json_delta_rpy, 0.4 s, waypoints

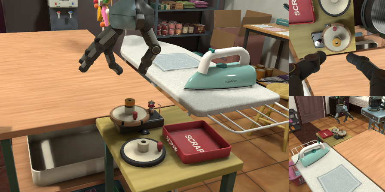R 635 155 189, 0 0 -100, -100 3 0, 41, tips 0 -34 175, 30 123 158, 0 30 177, -30 123 158. Camera 497 -562 432, 22 88 -41, 97 -23 4

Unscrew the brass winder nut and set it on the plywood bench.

{"arm": {"position": {"x": 0.6, "y": 1.0, "z": -15.0}, "rotation": {"roll": -0.1, "pitch": 0.0, "yaw": -45.8}, "grip": 0.16, "thumb": {"thumb_x": 0.0, "thumb_y": 2.5, "thumb_z": 0.3}, "index": {"index_x": 0.0, "index_y": 1.8, "index_z": -0.8}, "middle": {"middle_x": 0.0, "middle_y": -1.6, "middle_z": 0.6}, "ring": {"ring_x": 0.0, "ring_y": 1.8, "ring_z": -0.8}}}
